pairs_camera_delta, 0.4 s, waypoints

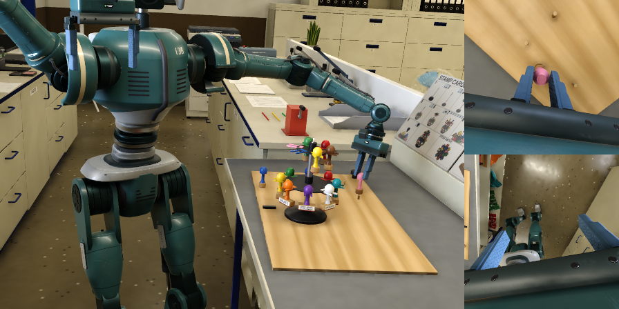R -247 -178 995, -5 95 30, -80 14 -58, 110. L 424 65 1692, -26 95 14, -59 -27 76, 25. Base. Camera 621, 5 -95 -30

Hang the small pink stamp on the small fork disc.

R: position x=+0 y=+0 z=+0 | L: position x=-1 y=-11 z=-3 grip=-24 | base forward=+0 left=+0 turn_left=+0.0
